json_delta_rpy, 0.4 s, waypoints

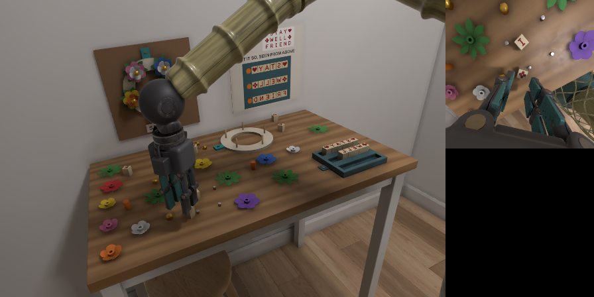R 625 228 845, 0 0 -100, -85 -52 0, 31. Base. Camera 123 391 1235, 77 -44 -46, -53 -84 -9

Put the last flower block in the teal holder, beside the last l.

{"arm": {"position": {"x": -0.7, "y": -0.3, "z": -31.5}, "rotation": {"roll": 0.0, "pitch": 0.0, "yaw": 0.5}}, "base": {"forward": 0.0, "left": 0.1, "turn_left": 0.0}}
